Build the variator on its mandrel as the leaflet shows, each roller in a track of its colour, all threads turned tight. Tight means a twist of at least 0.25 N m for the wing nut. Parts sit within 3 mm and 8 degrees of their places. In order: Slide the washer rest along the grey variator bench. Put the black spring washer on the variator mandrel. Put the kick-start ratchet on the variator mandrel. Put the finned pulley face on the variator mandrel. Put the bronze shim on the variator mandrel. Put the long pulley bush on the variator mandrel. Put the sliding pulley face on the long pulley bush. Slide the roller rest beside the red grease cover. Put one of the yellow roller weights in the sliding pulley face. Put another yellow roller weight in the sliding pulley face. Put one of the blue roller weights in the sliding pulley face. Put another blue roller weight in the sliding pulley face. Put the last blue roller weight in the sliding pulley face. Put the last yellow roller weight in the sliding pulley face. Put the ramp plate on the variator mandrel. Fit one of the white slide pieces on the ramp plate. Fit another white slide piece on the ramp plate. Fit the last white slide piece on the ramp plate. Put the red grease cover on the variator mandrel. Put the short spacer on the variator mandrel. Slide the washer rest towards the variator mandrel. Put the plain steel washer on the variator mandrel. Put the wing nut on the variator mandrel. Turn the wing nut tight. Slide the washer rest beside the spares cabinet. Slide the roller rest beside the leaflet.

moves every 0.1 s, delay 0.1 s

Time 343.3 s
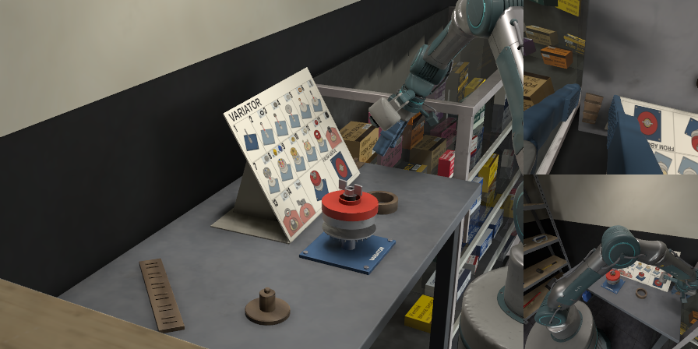C522 R575663684460590516454495412048e613555592

R502467443497481496500
R493465438498478496500
R491465437498478496500
R490466435498479496500
R488468435498479495500
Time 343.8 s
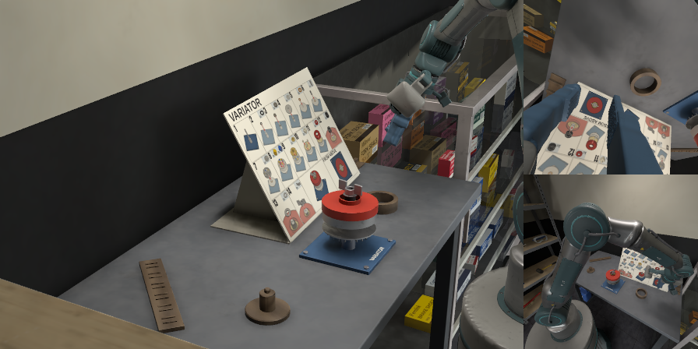C522 R573646654463593501486496401048e613540570

R484471435498479495500
R479475435498478496500
R474482435498477496500
R470488436499477495500
R466493437499477496500
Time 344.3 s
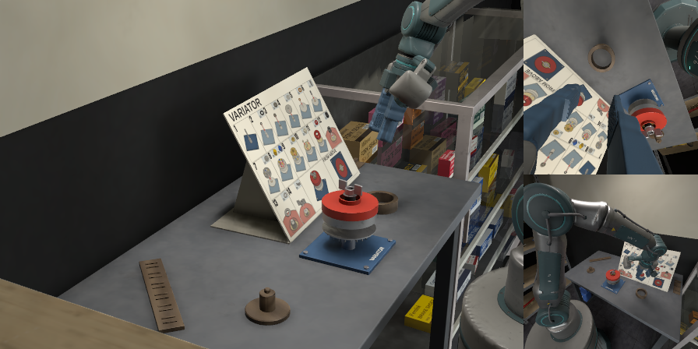C522 R563635625472595489520494402048e612533553

R465495437500478496500
R464496438500478496500
R464495438500479497500
R464496439500479497500
R464496439501479497500
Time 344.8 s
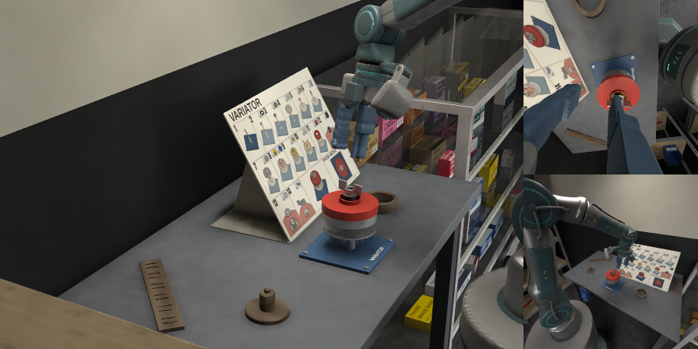C522 R544633594485597482555493416048e609530540

R463497440501479497500
R463499443501479498500
R462504448502479498500
R461508452502480498500
R460512457501482498500
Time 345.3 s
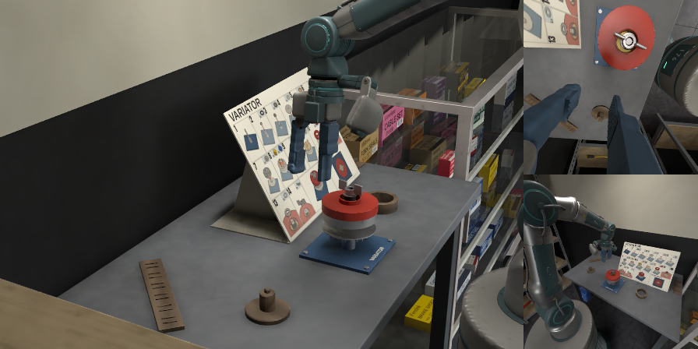C522 R525634566498598483581492442048e603530534

R461515462501483499500
R462517467502484500500
R463518469502484500500
R463519471502484499500
R463520471502484499500
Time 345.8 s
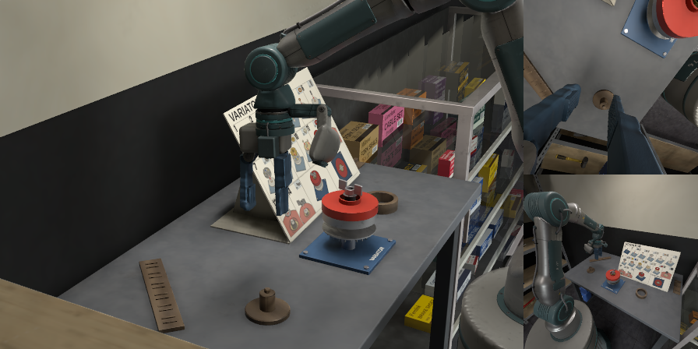C522 R505643548505599487594491468048e586535534

R463520472502485500500
R464519472502485501500
R464519472502485501500
R463519472502485500500
R463519472503484500500
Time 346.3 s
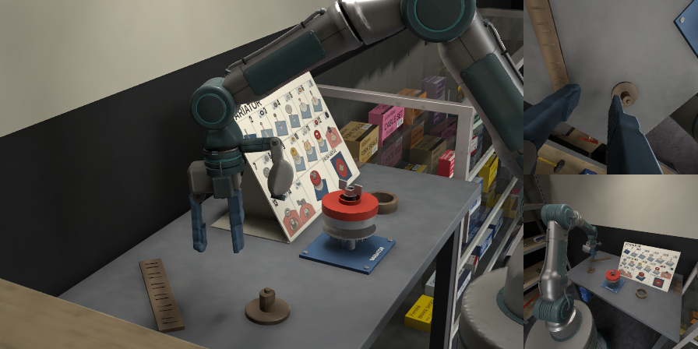C522 R483654533510599494599489497048e562548529

R465520473503484501500
R471522477502486502500
R477524483502488501500
R484525488502490501500
R488524491501491501500
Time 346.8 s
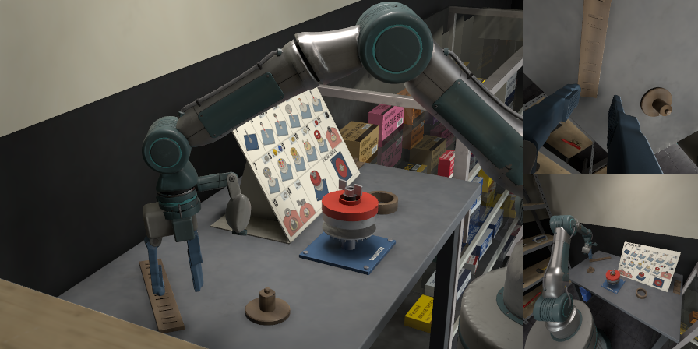C522 R469665523512599501597489519048e549559523

R492520494501493501500
R495515496501495501500
R498508498501497501500
hold
R501498500
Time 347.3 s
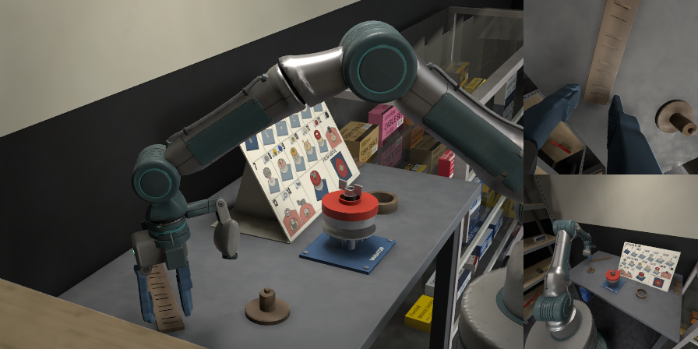C522 R466674521511599503595489528048e543565521

hold
R501499500
R501504500
R501509501
R501511501
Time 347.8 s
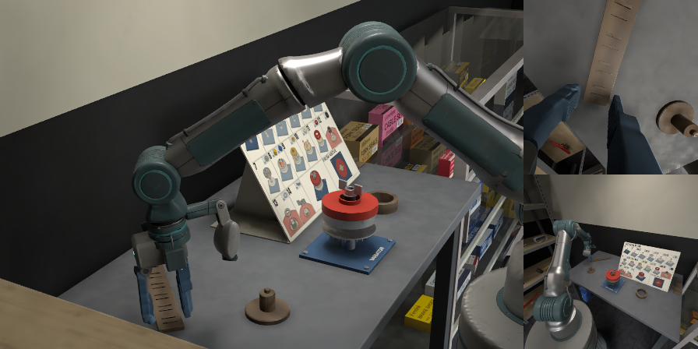C522 R465675521511599503595489528048e543565521

R501509500500501501500
R501505500
hold
hold
hold
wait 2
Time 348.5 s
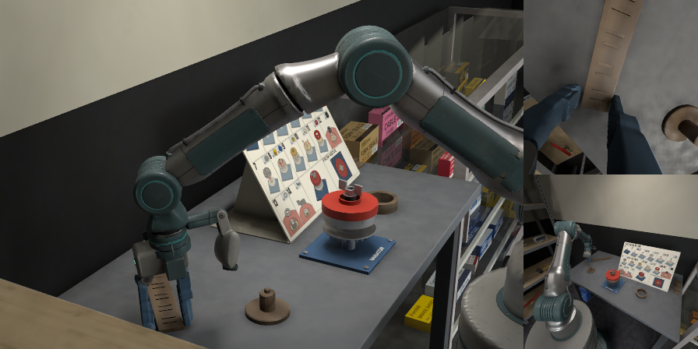C522 R465679521510599503596490527048e542567521

R502498501
R503498501
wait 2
R501499500
hold
R501500500
R501501500
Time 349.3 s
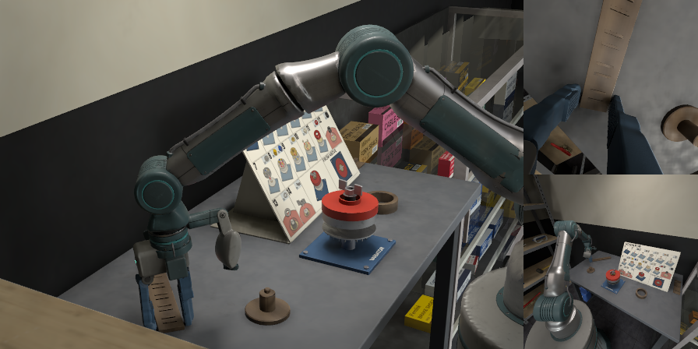C522 R466679521510599503596490527048e542567521

R501502500
R501501500
R502501500
R502498500
hold
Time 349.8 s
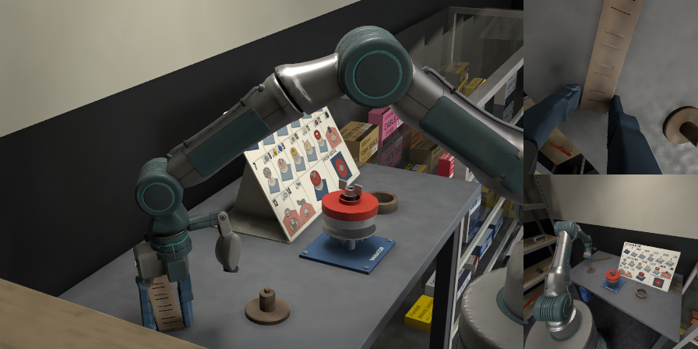C522 R465680521509600503596490527048e542567521

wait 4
R501499500
R501500500
hold
hold
R502499500500500500492
hold
hold
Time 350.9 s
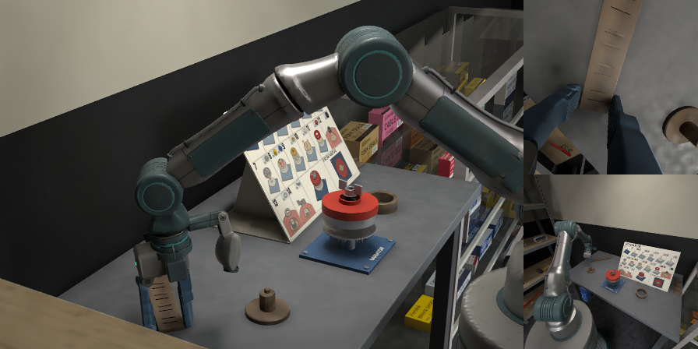C522 R466680521510599503596490528048e542567521

hold
hold
hold
R501499500500500500496
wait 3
R500498501
R499496502500501500500
R496496504500503500500
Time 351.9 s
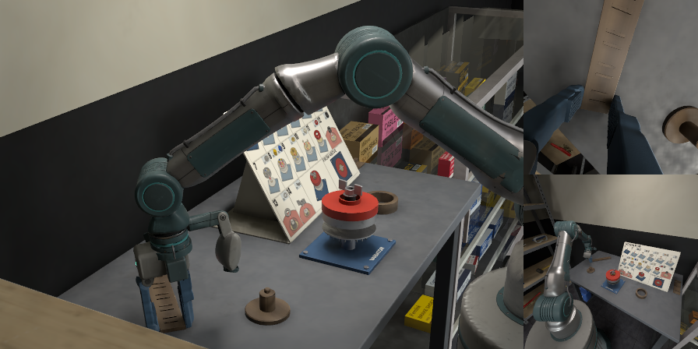C522 R465680521510599503596490528043e542567521

R493497505500505501500
R490498507500507501500
R489498509500508500500
R487498511500508500500
R486498513500508501500
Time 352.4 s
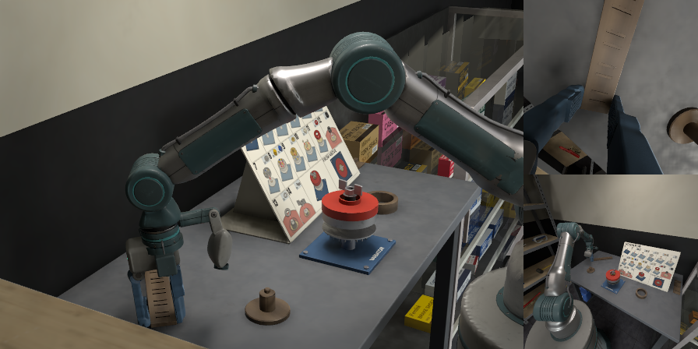C522 R461679525510599502598490518043e539570523

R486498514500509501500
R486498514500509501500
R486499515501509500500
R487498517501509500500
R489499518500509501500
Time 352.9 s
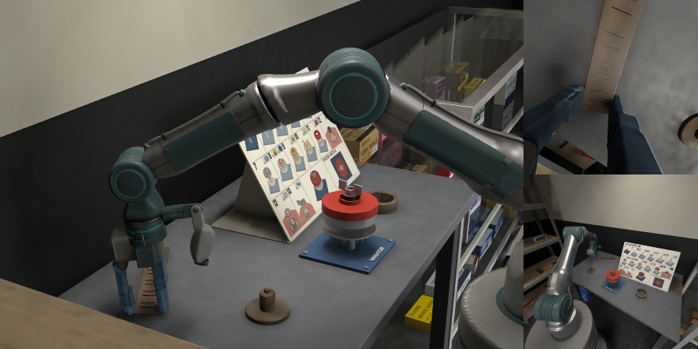C522 R453679532510599500599490502043e535578527

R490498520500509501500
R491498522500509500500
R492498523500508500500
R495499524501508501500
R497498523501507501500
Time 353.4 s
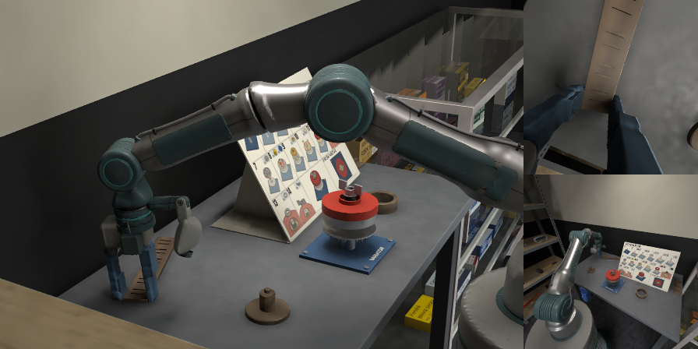C522 R447679544510599498598489485043e531586535

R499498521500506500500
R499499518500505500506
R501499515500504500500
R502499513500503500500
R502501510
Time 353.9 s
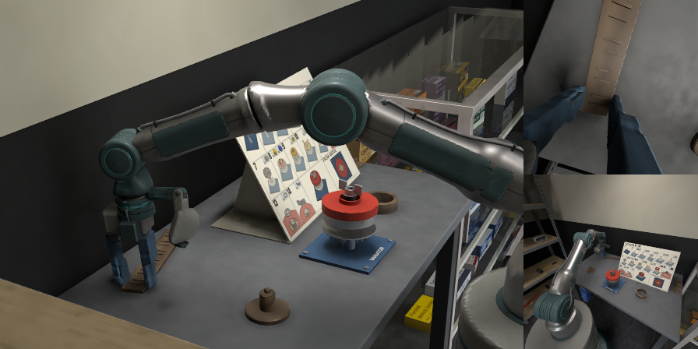C522 R446679553509600498597490476040e531588540

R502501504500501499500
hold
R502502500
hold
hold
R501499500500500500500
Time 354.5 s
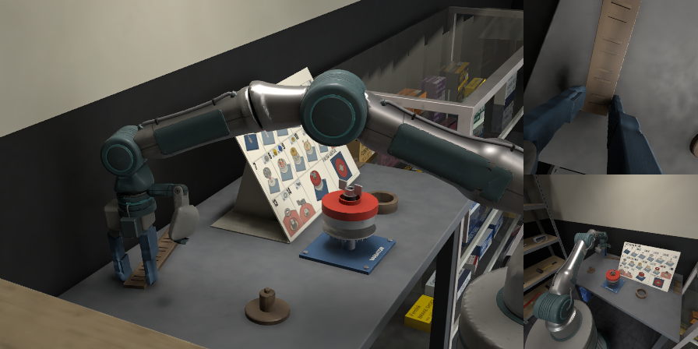C522 R446679555509600498596490474040e531589540

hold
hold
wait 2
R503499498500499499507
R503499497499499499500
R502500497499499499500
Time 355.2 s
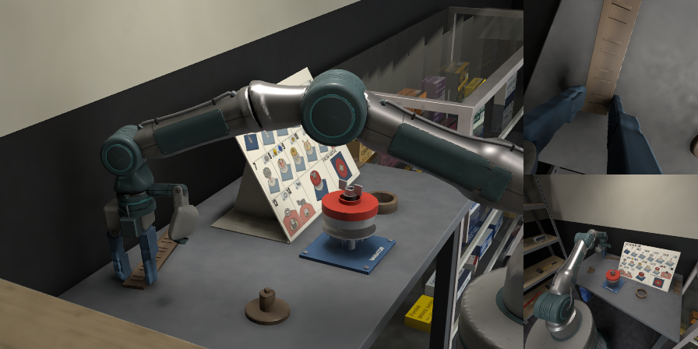C522 R446678555510600498596490475040e531589540

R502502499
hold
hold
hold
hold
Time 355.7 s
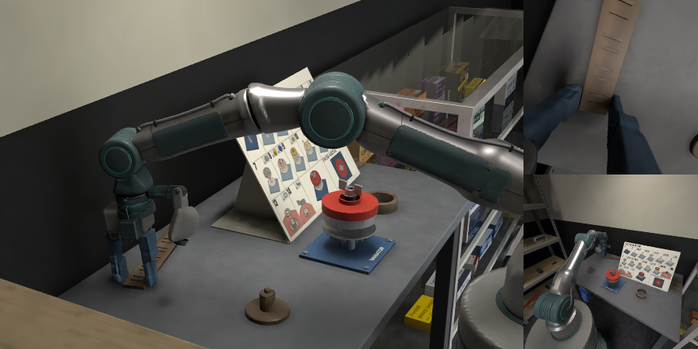C522 R446679555511599497596489476046e530589540

hold
R501499500
R501500500
R501501500
R502501500
R502502500
R502502500
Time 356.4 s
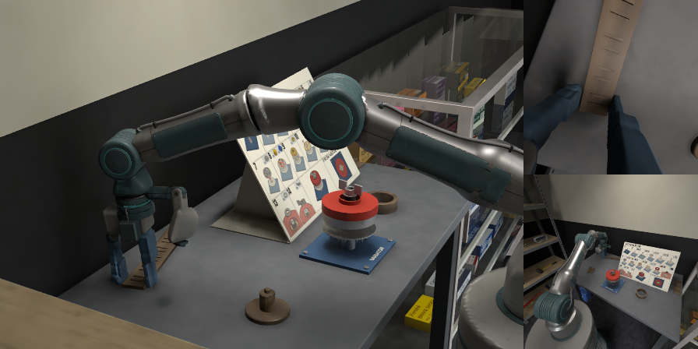C522 R446680555510599497596489476046e530590540

R502498500
hold
hold
hold
hold
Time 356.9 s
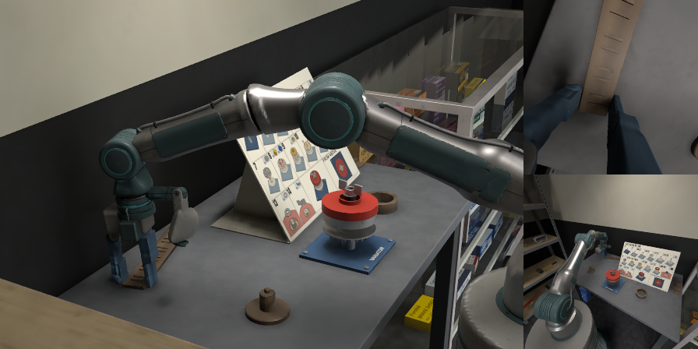C522 R446680555510599497596489476046e530590540

hold
R501499499
R501500499
hold
hold
R502500500500500500494
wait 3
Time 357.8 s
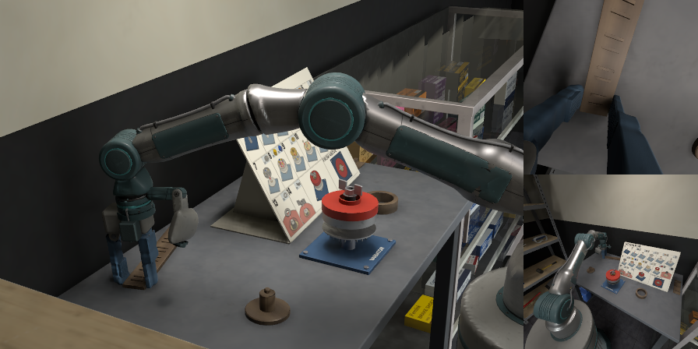C522 R446680555510599498596490475043e530590540

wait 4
R503499503
R503498506500501500500
R504498512500502500500
R504498515500503500500
R504498517500503500500
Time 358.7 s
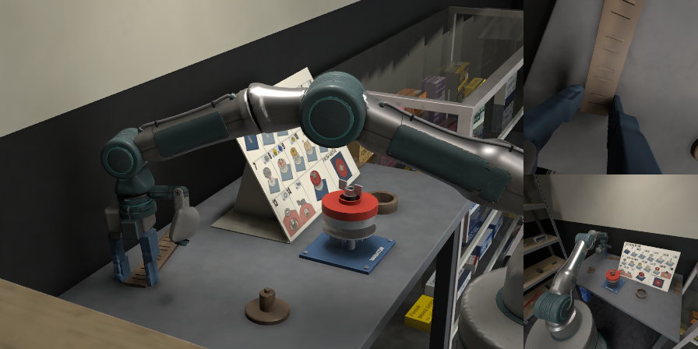C522 R446680557510599497596490474043e530590541

R504498517500503500500
R505498517500503500500
R505498517500503500500
R506498517500503500500
R506499517500503500500
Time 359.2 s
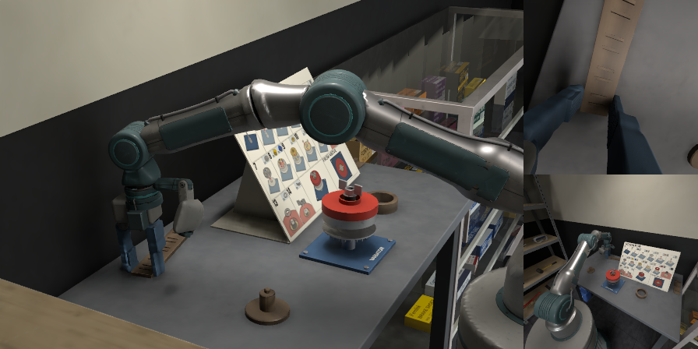C522 R448680566510599497595489469043e531590546

R506499518
R506499517500502500500
R506498516500502500500
R507498516500503500500
R507498516
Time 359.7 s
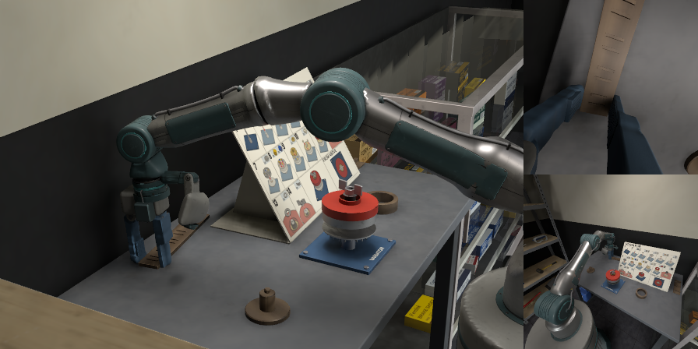C522 R451680575510599496593489465043e532590550

R506499513
R505498510500501500500
R504498507
hold
hold
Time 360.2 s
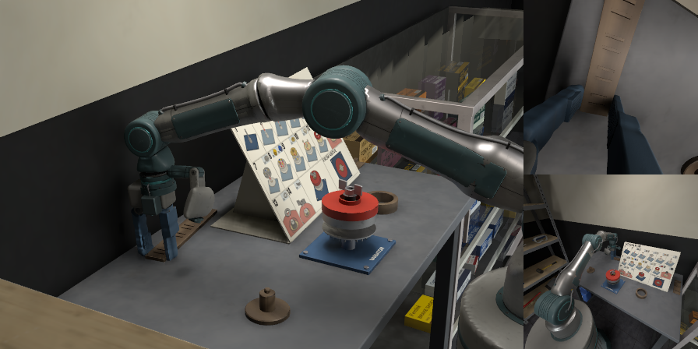C522 R453680581510599495592489463043e534590554

hold
R501499500
R501499500501500500504
hold
hold
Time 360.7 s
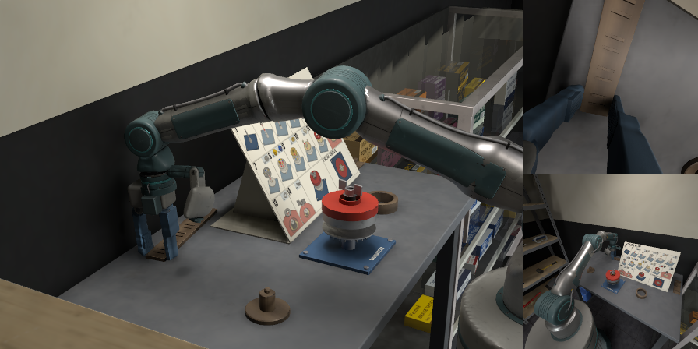C522 R453680581510599496592489463044e533590554

R502499500
R503498499
hold
hold
hold
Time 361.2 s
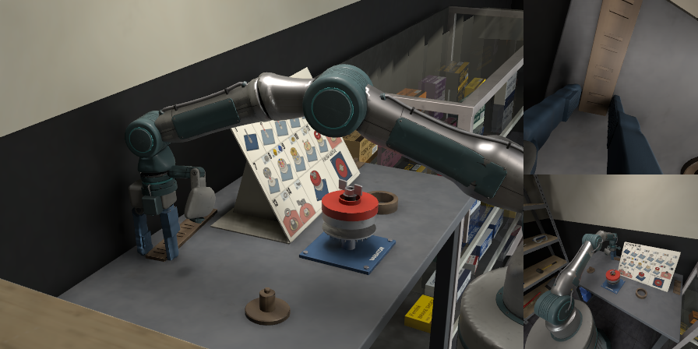C522 R453680581510599496592489463047e534590554

R502492500
R503484499
R507476495
R512473489
R518468483
R523465478
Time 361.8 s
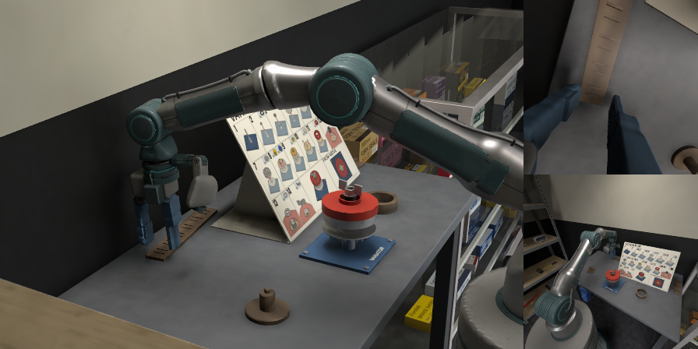C522 R455672579510599496592489463047e536583552

R526465474
R528467471
R531471467
R533474465499500500500
R533475463
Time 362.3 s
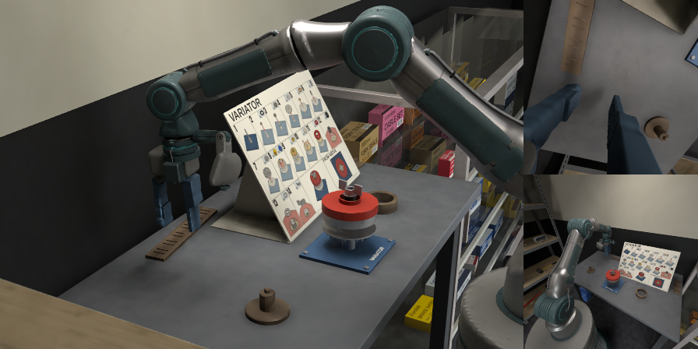C522 R468656565509600497592490463047e549561543

R532476464
R530478468
R525482473
R518486481
R512491488
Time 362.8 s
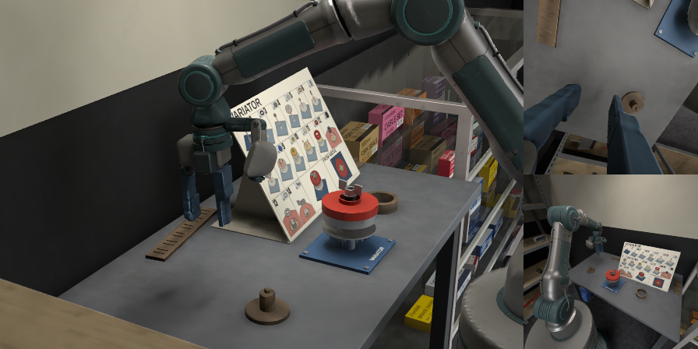C522 R483645547509600496592490463047e565546534

R506495494
hold
hold
hold
hold
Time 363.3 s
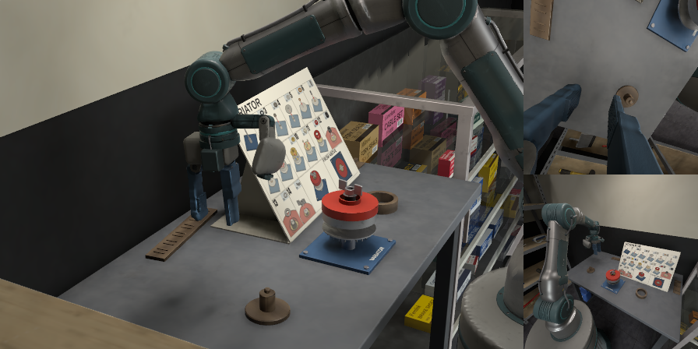C522 R485643544510599496592490463047e567545532

hold
hold
hold
hold
hold
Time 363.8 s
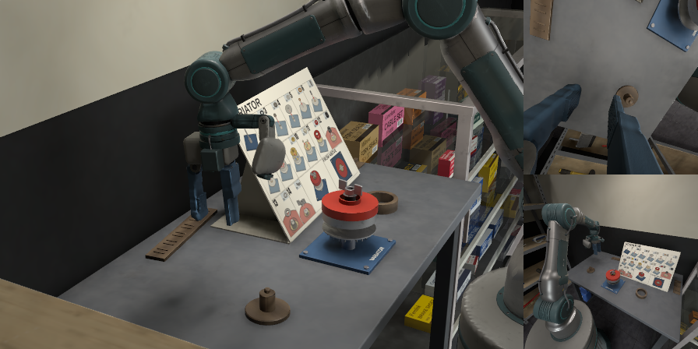C522 R485643544510599496592489463047e567545532

hold
hold
hold
hold
hold
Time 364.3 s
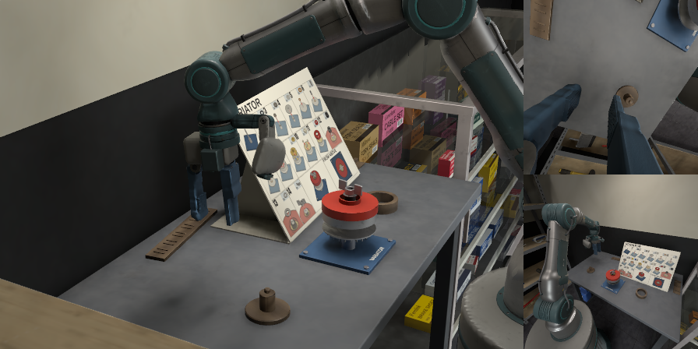C522 R485643544510599496592489463047e567545532

done
